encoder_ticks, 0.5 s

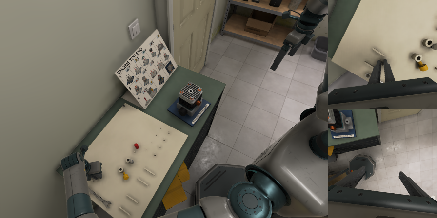R joints 159 -16 130 133 35 50 109, 354 -400 328, 0 0 -100, 0 -100 0, 128. L joints 80 71 -94 81 -91 76 -18, 567 613 23, 0 0 -100, -46 -89 0, 12. Torso joints 743. Base. Camera 168 412 988, 44 -27 -86, -62 -78 -6
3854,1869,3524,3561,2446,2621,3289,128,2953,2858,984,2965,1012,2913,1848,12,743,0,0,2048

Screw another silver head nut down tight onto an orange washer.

3854,1869,3523,3561,2446,2621,3289,128,2975,2865,993,2997,1004,2943,1890,0,743,0,0,2048
